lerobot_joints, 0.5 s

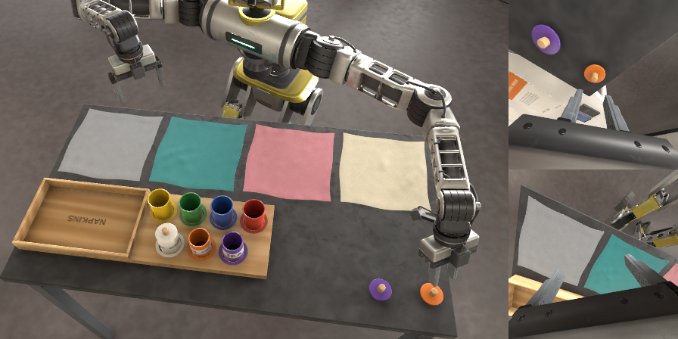R joints 100 55 -75 123 108 -106 11, 341 -200 172, 0 0 -100, -87 50 0, 110. L joints 113 85 -109 63 79 -75 31, 403 705 100, 23 30 -93, -78 62 0, 39. Torso joints 304. Base. Camera 902 507 1003, -49 -29 -82, -51 86 0
{"right_j1.pos": 99.8, "right_j2.pos": 54.8, "right_j3.pos": -74.6, "right_j4.pos": 122.8, "right_j5.pos": 107.7, "right_j6.pos": -106.1, "right_j7.pos": 11.1, "right_grip.pos": 100, "left_j1.pos": 113.3, "left_j2.pos": 84.6, "left_j3.pos": -109.1, "left_j4.pos": 62.9, "left_j5.pos": 78.7, "left_j6.pos": -75.4, "left_j7.pos": 30.7, "left_grip.pos": 35, "t1.pos": 303.8, "forward.pos": 0.0, "left.pos": 0.0, "turn_left.pos": 0.0}

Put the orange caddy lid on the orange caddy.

{"right_j1.pos": 99.7, "right_j2.pos": 54.8, "right_j3.pos": -74.7, "right_j4.pos": 122.8, "right_j5.pos": 107.6, "right_j6.pos": -106.0, "right_j7.pos": 11.1, "right_grip.pos": 100, "left_j1.pos": 107.5, "left_j2.pos": 82.2, "left_j3.pos": -116.9, "left_j4.pos": 58.9, "left_j5.pos": 85.5, "left_j6.pos": -63.5, "left_j7.pos": 30.7, "left_grip.pos": 35, "t1.pos": 304.6, "forward.pos": -0.1, "left.pos": 0.0, "turn_left.pos": 0.0}
